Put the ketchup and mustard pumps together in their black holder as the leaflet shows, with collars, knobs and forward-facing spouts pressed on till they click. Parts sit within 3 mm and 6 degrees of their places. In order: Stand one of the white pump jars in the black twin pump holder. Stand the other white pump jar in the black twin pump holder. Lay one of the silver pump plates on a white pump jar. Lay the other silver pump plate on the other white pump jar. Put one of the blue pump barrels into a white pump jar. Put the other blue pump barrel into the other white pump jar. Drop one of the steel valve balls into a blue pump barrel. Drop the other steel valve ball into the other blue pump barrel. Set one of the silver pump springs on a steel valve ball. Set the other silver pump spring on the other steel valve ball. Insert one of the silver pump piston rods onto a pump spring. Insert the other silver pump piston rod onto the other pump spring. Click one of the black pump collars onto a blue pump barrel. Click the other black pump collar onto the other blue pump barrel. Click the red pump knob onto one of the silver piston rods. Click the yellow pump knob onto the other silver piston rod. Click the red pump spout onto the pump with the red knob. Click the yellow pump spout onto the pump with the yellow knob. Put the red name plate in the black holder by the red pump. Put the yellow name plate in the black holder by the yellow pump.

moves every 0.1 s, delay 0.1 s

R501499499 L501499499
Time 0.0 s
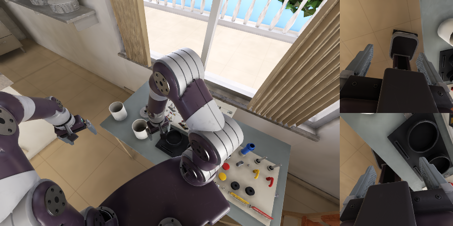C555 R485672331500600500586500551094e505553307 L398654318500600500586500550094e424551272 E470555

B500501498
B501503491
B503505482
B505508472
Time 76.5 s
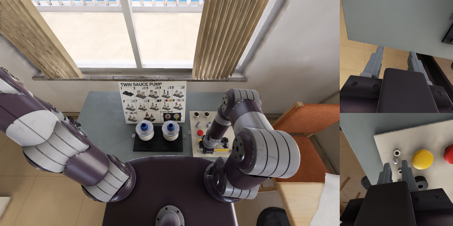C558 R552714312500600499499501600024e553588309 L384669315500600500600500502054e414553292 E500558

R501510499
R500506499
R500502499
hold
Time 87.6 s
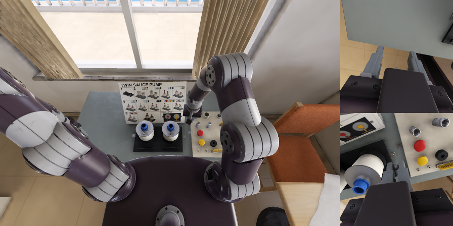C558 R527681345501600501599499490012e537564315 L384670315500600500600500502054e414555291 E500558

R449487483499494501500
R451492483499494501500
R460496486499495501500
R472499490500496501500
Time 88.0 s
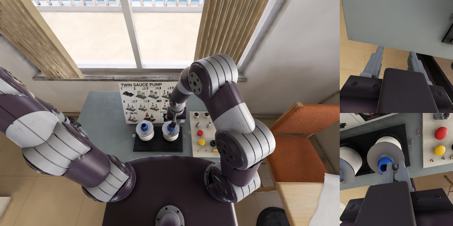C558 R506676339501600500600499499012e525560308 L384670315500600500600500502054e414555292 E500558

R486501494
hold
hold
R501499499
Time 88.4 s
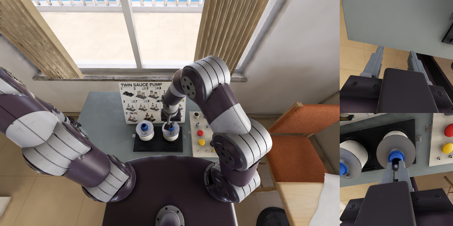C558 R501677337501600500600499501012e521561306 L384670315500600500600500502054e414555292 E500558

R500500499
R500504498
R501508497
R501509498
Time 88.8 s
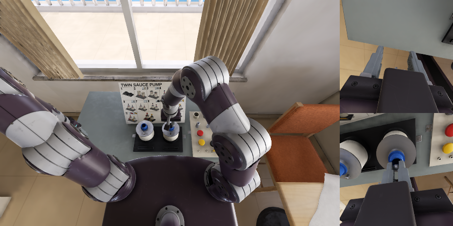C558 R501678336501600500600499501012e520562306 L384670315501600500600499503054e414555292 E500558

R501507499500500501514
hold
hold
hold
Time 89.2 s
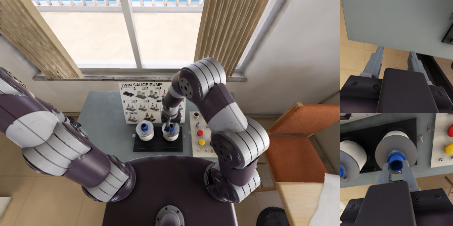C558 R501681336500600500600500501026e520564308 L384670315501600500600499502054e414555291 E500558

hold
hold
R504492501
R510485503
R521487507
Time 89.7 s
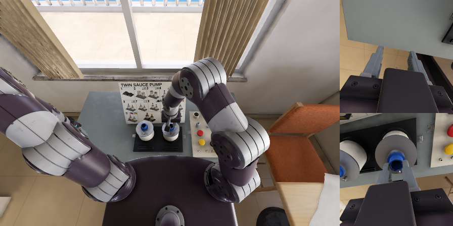C558 R501679336500600500600500501026e520563307 L384670315501600500600499503054e414555291 E500558

R531496510500500500514
R538509514
R541518516
R543524516
